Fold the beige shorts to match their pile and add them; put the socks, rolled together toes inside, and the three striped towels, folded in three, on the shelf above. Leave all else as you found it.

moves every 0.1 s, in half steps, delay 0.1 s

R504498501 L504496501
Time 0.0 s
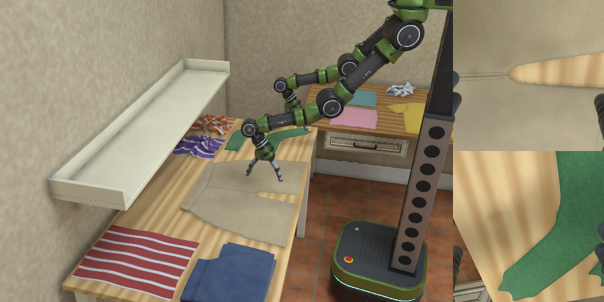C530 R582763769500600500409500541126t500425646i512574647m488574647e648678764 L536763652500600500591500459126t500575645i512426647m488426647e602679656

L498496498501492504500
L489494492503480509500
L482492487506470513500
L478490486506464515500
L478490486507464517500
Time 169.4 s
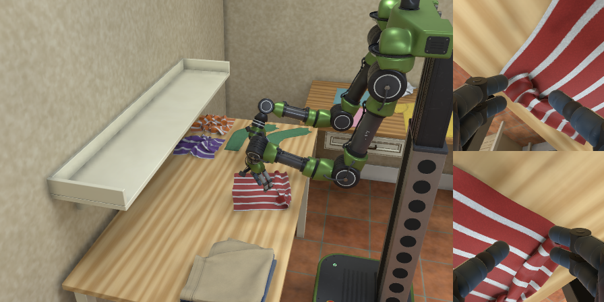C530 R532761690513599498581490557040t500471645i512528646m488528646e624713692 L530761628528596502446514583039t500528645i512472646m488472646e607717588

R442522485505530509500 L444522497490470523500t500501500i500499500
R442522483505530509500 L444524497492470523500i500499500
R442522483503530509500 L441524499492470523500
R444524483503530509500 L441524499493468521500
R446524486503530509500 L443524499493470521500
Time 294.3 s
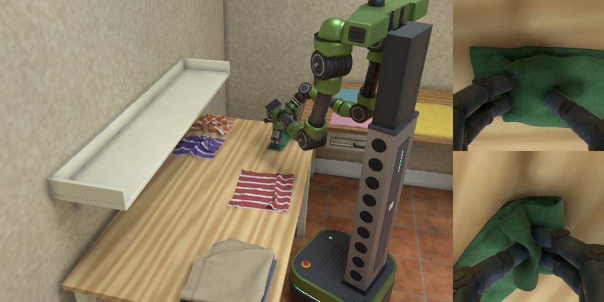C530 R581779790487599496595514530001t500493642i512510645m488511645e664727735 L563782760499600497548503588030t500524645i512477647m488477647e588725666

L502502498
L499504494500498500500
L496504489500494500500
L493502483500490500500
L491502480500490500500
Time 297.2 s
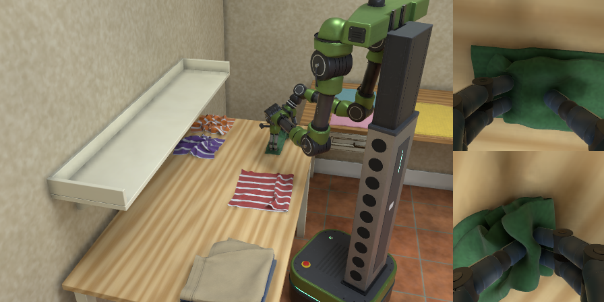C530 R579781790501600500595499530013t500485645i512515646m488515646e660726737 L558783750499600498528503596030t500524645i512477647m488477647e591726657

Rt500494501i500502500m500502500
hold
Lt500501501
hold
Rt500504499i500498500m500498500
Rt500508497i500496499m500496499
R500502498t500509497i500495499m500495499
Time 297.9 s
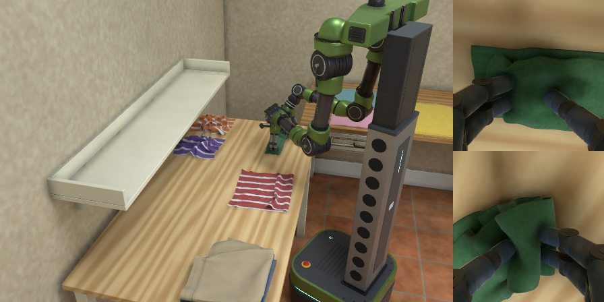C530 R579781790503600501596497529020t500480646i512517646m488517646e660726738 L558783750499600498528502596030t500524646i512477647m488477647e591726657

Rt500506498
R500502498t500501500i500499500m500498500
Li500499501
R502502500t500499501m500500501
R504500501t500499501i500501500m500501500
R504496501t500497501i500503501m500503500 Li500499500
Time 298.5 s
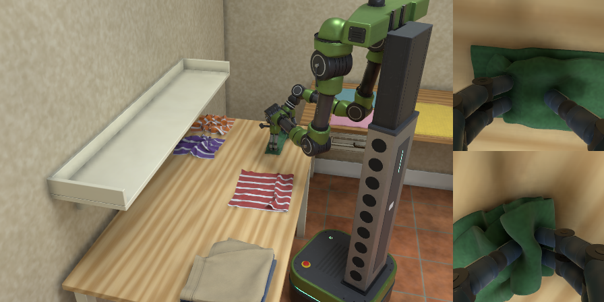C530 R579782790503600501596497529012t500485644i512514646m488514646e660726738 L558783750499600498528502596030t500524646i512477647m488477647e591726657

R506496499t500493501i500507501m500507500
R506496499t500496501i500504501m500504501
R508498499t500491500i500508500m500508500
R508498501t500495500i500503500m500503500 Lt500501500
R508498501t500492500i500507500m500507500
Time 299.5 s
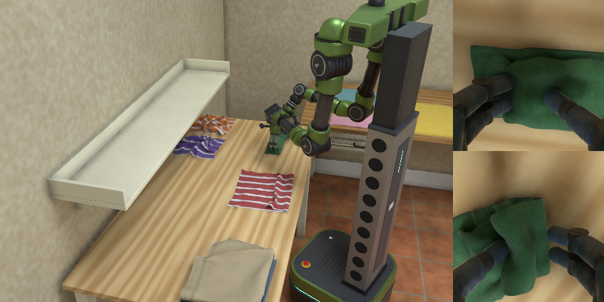C530 R582781790503600501596497529039t500471645i512527647m488527647e661727737 L558783750499600498528503596030t500524645i512477647m488477647e591726657

R508498501t500495500i500506500m500506500
R506498501t500496500m500504500
hold
Li500500501
hold
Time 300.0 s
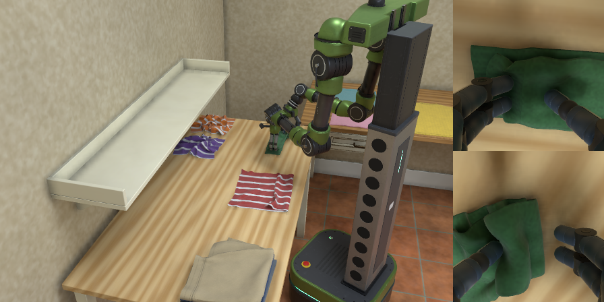C530 R583781791503600501596497529051t500465645i512534647m488533647e662727736 L558783750499600498528503596030t500524645i512477646m488477647e591726657

hold
R500492498t500502500i500498500m500499500 L500490498t500501500i500499500m500499500
R501482496500498502500t500505499i500496499m500496499 L500480498
R501476496499498504500t500502500i500498500m500498500 L500472498t500501500
R501476496497498506500t500506499i500495499m500495499 L499466496t500504500i500496500m500496500
R502478498497500510500t500501500i500499500m500499500 L488456476500498500500t500504500i500496500m500496500
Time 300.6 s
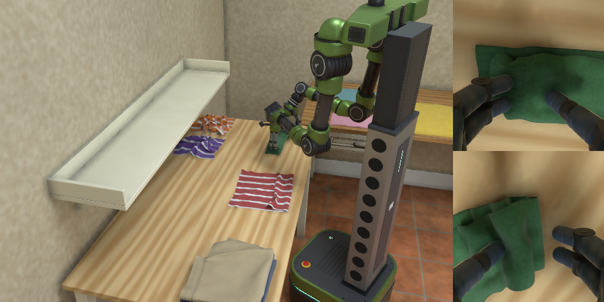C530 R583778791502600501595498530046t500468645i512531646m488531646e662727736 L558780750499600498529503596032t500525646i512476647m488476647e591726657

R504480499496500514500t500509498i500493499m500493499 L473446453502496498500
R508484501496500516500t500501501i500498501m500498501 L463440438502494498500
R508484501496500516500t500504500i500496500m500497500 L460438431504494499500t500504500i500496500m500496500
R508490501496500514500t500511497i500491498m500491498 L457448427502492502500t500505500i500494500m500495500
R508496499496500512500t500501500i500499500m500499500 L453458422501490504500i500495500m500495500
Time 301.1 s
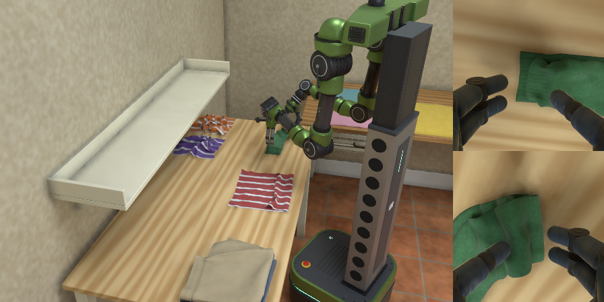C530 R584774791490599497595510530031t500477644i512524646m488525646e664727734 L550767737500600500524500597045t500532646i512470647m488470647e594727650

R508502501497500510500t500508498i500493499m500493499 L450464419501490506500
R508502501497500508500t500496502i500501501m500501501 L450466417501490506500
R508502501497500508500t500503500i500497500m500497500 L448468417501490508500
R508504501499500508500t500496502i500502501m500502501 L450468417501488508500t500504500i500496500m500496500
R506506499499500508500m500501501 L450470417503488509500t500506500i500495500m500495500
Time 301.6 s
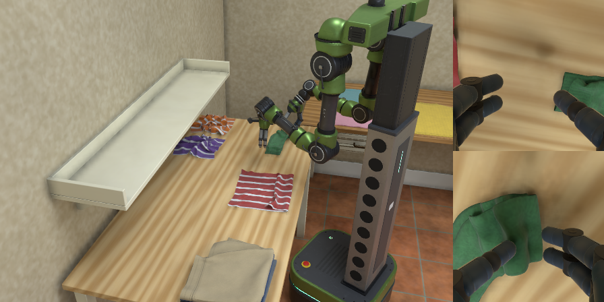C530 R585775791484599495594517530024t500480644i512521646m488521646e666727733 L539760721495600501517499598050t500534646i512467647m488467647e598727645

R504508499 L452474416503488509500t500505500
R502510498 L452476416503488509500
R502512500500500502500 L454476416503490509500
R502512500 L454476418502490510500
R502510498 L456478416502488510500
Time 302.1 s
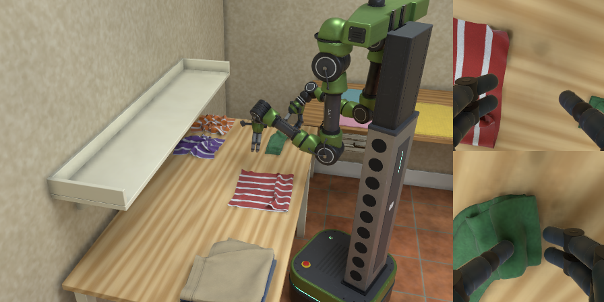C530 R586777791481598494593520530029t500477645i512522646m488523647e667727732 L528754703489599504509497600060t500539646i512463647m488463647e603727642

R502508498 L456480416503488509500
R502508498 L456482416501490508500
R500508498 L458484417501492506500
R500508498 L458486417503490507500
R500508500 L458486415503490507500
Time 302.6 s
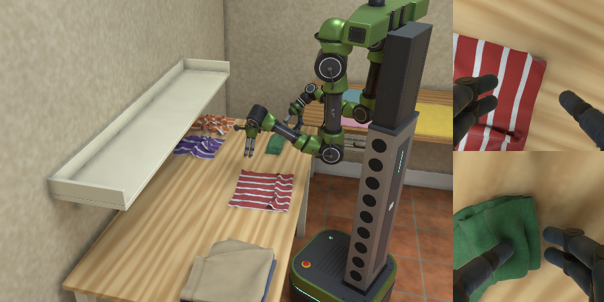C530 R586780791481598494593520530029t500477645i512522646m488523647e667727732 L517750682482598506500494600060t500539646i512463647m488462647e606727644

R500508500 L458486415503490509500
R500508500500500502500 L462488417501492506500
R500508498 L466490420501490506500
R500506498 L469490422503490505500
R500506498500500502500 L469490422503490505500
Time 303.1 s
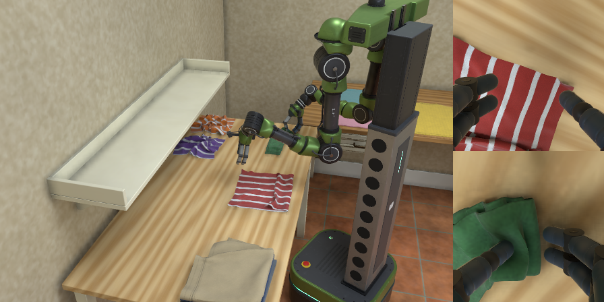C530 R585781791480598494593521530029t500477645i512522646m488523647e667727732 L509747666477597507494492599060t500539646i512463647m488462647e603727646

R500506498 L470490420503492505500
R502506500t500499500 L471490425501492504500
R502504500 L482492449
L492496474500496502500
hold
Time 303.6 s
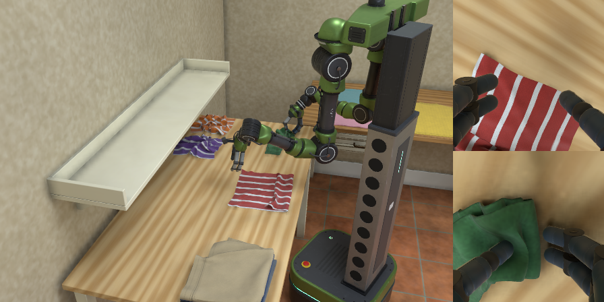C530 R585783791479598494593522529029t500476645i512522646m488523647e667727732 L503745651474596508488489599060t500539646i512463647m488462647e597727646

hold
hold
R498502498497502506500t500502500i500498500m500497500
R496502497497502510500t500504499i500497499m500496499 L502498500
R496502497496502512500t500503500i500497500m500497500
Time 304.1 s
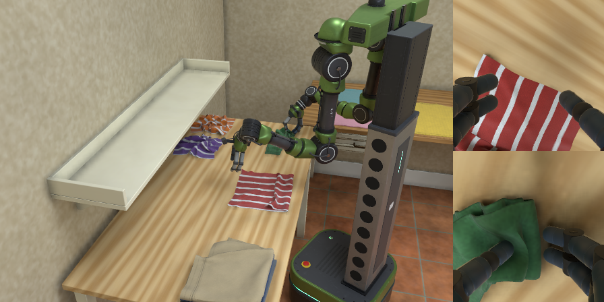C530 R585783791476597493593525528026t500478645i512521646m488521647e667727732 L503745650474596507488489599060t500539646i512463647m488462647e597727646

R496502499496500512500t500503499i500497499m500497499
R496502499496500514500t500510497i500492498m500492498
R496500499496500516500t500519492i500485494m500484494
R496500497493500519500t500521490i500483493m500482493
R496502497493500521500t500516492i500486495m500486494
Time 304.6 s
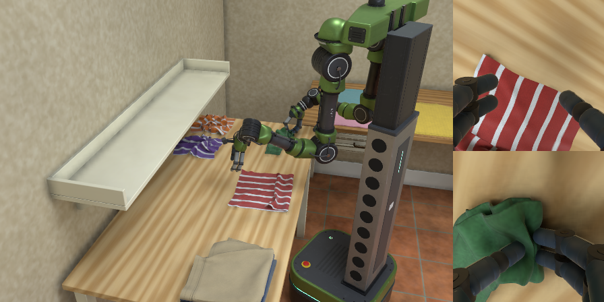C530 R583783791466593489589536527000t500492640i512509642m488510643e667727732 L503745651474596507488489599060t500539646i512463647m488462647e597727646

R498502498492500525500t500512495m500488496
R498502500494500525500t500512495
R500500500495502519500t500513494i500490496m500488495
Rt500514494i500489496m500487495
hold
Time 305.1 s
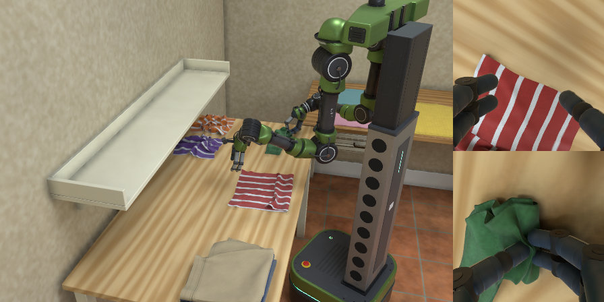C530 R582783791452587485583550525000t500493641i512508643m488509644e668727731 L503745651474596507488489599060t500539646i512463647m488462647e597727646

Rt500514493
Rt500515492i500488495m500486494
hold
Rm500485494
hold
Ri500488495
hold
Rt500516492
hold
Ri500487495
Rm500485493
Ri500487494
Rt500517491
R498494498500498498500
R496486497503498496500
R494480497503498494500
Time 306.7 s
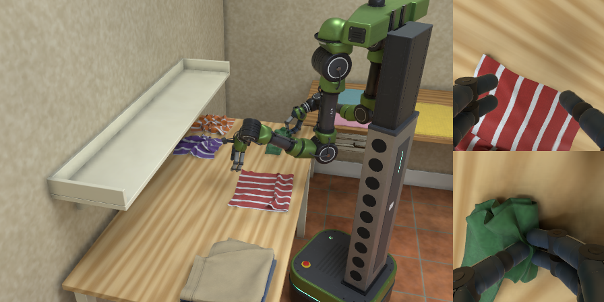C530 R582783790452587485583550525000t500493642i512507644m488509645e668727731 L503745651474596507488489599060t500539646i512463647m488462647e597727646

R494476497503498494500
R493470495501500494500
R489464492501500494500
R489460490501500494500
R487458490
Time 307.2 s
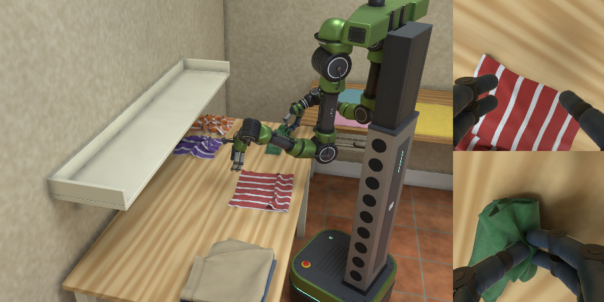C530 R580776789457589486585545526000t500493642i512507644m488509645e668727731 L503745651474596507488489599060t500539646i512463647m488462647e597727646

R487456492503500496500
R487456492503500494500
R487456492
R487460492501500496500
R493472495
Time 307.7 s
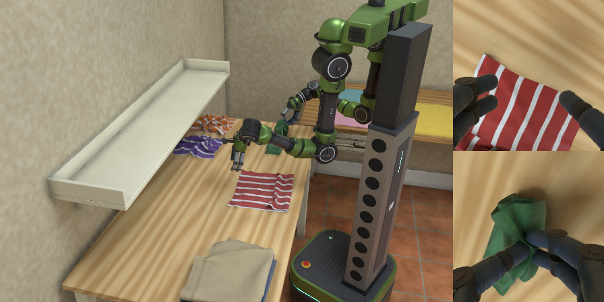C530 R577767788460591488587541527000t500493642i512507644m488509645e668727731 L503745651474596507488489599060t500539646i512463647m488462647e597727646

R496486497500500498500
hold
R502498498
hold
hold
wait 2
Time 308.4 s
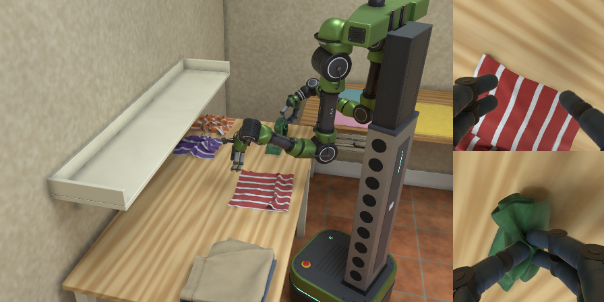C530 R576765787461591488587540527000t500493642i512507644m488509645e667727732 L503745650474596507488489599060t500539646i512463647m488462647e597727646

R494474499500498500500
R486448496500496500500
R481430495
R479426495500496500500
R479426495500496500500
R481426495500494502500
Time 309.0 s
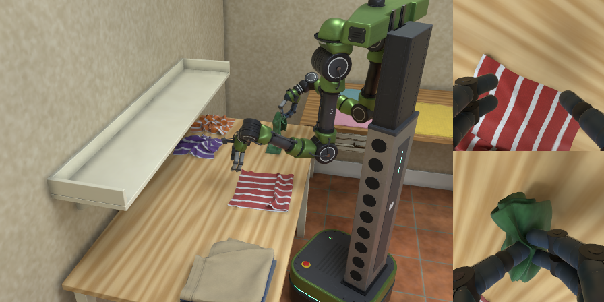C530 R573753787462592487587540529000t500493642i512507644m488509645e664727736 L503745651474596507488489599060t500539646i512463647m488462647e597727646

R486430500497494504500
R491434505497492504500
R497436508497492504500
R499436508497492506500
R498436510497492506500
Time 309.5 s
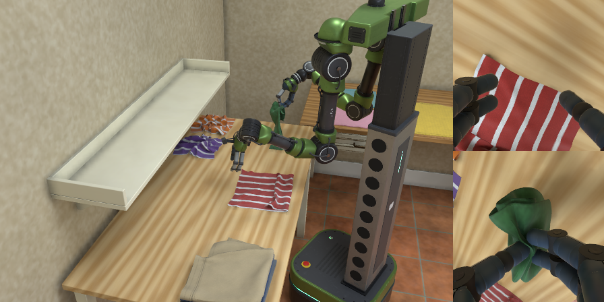C530 R570739787461591484585542533000t500493642i512507644m488509645e660726740 L503745651474596507488489599060t500539646i512463647m488462647e597727646

R498438510497492506500
R497436510499490506500
R499436508499490506500
R502434510497490506500
R508432513497490506500
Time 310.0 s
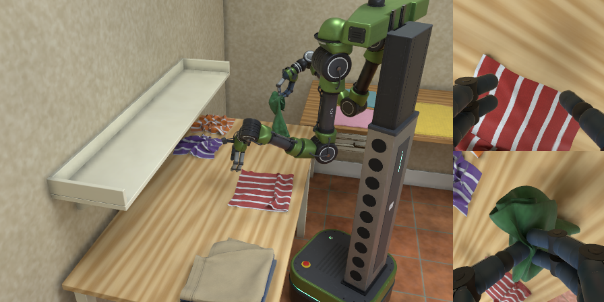C530 R569725789458589480580546538000t500493642i512507644m488509645e654724748 L503745651474596507488489599060t500539646i512463647m488462647e597727646

R510430516495490505500
R512430516495488507500
R511430518497488508500
R512434516497490508500
R509454509497492504500
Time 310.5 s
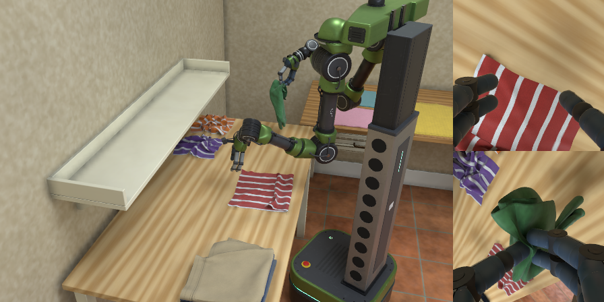C530 R570710792456586474574551543000t500493642i512507644m488509645e649721757 L503745651474596507488489599060t500539646i512463647m488462647e597727646

hold
hold
R502498498
hold
hold
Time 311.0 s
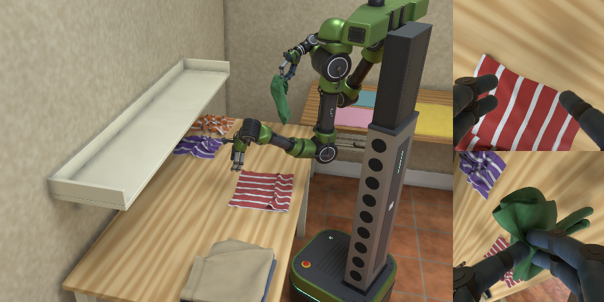C530 R571704794455585472572553545000t500493642i512507644m488509645e647719761 L503745651474596507488489599060t500539646i512463647m488462647e597727646

hold
hold
hold
hold
hold
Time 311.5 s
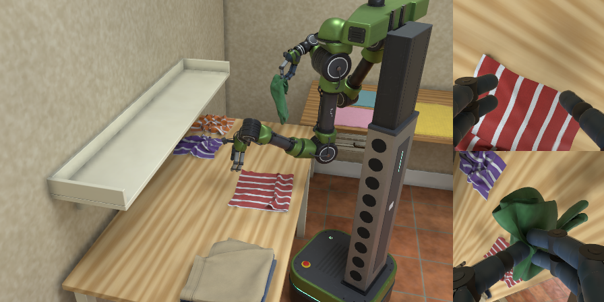C530 R571704794455585472572553545000t500493642i512507644m488509645e647719761 L503745651474596507488489599060t500539646i512463647m488462647e597727646

hold
hold
hold
hold
hold
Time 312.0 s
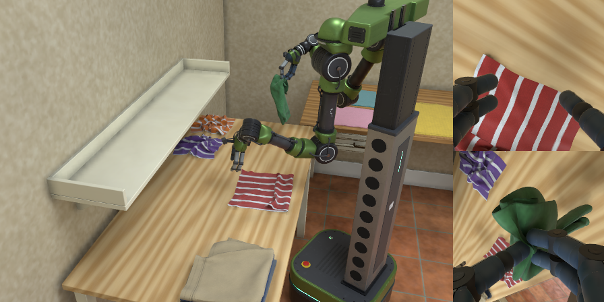C530 R571704794455585472572553545000t500493642i512507644m488508645e647719761 L503745651474596507488489599060t500539646i512463647m488462647e597727646

hold
hold
hold
hold
hold
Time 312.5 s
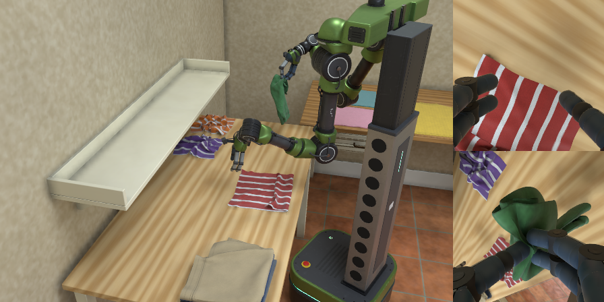C530 R571704794455585472572553545000t500493642i512507644m488508645e647719761 L503745651474596507488489599060t500539646i512463647m488462647e597727646

hold
R507498491510504502500
R511498483520510503500
R514498476526512504500
R516496474525512506500
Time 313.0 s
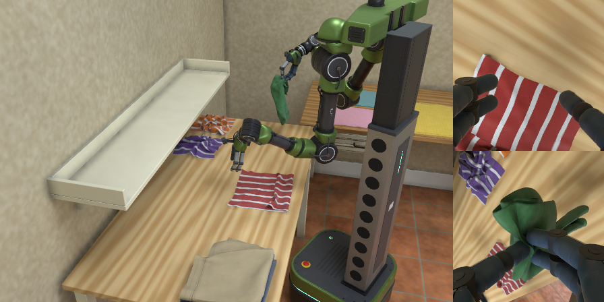C530 R572704792453586482573550546000t500493642i512507644m488508645e649721757 L503745651474596507488489599060t500539646i512463647m488462647e597727646

R516498476526512504500
R516500476526512504500
R514500476526512504500
R514500476528512504500
R514498476528512504500
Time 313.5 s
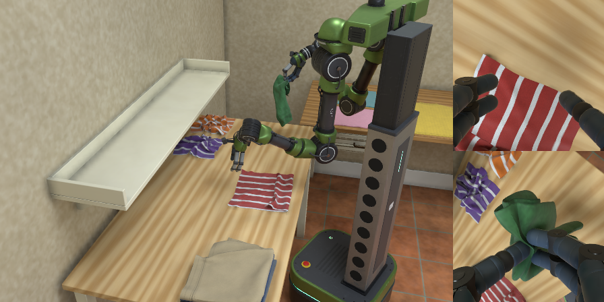C530 R575704788450586502576543548000t500493642i512507644m488508645e654724749 L503745651474596507488489599060t500539646i512463647m488462647e597727646

R516498476528514504500
R516500476525512506500
R514500476525512506500
R514500476526512504500
R511500479526512504500
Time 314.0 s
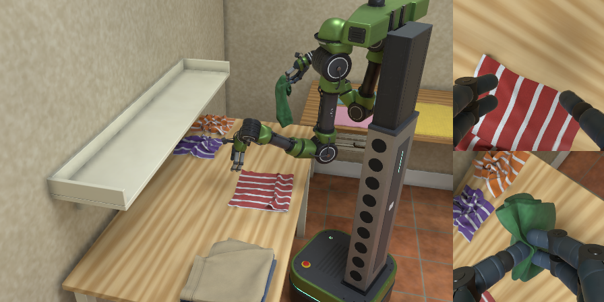C530 R578704783448582524579536549000t500493642i512507644m488508645e662727737 L503745650474596507488489599060t500539646i512463647m488462647e597727646

R508500485518508503500
R505500493
hold
hold
hold
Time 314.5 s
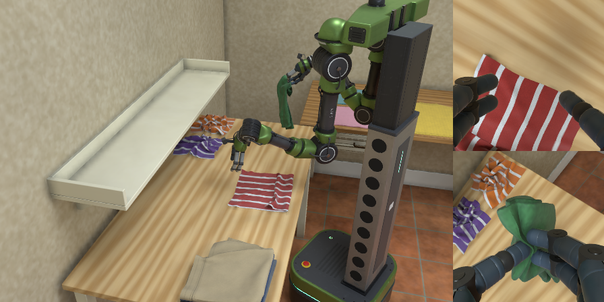C530 R579704781449578535581532549000t500493642i512507644m488508645e668727731 L503745650474596507488489599060t500539646i512463647m488462647e597727646

hold
hold
hold
hold
hold
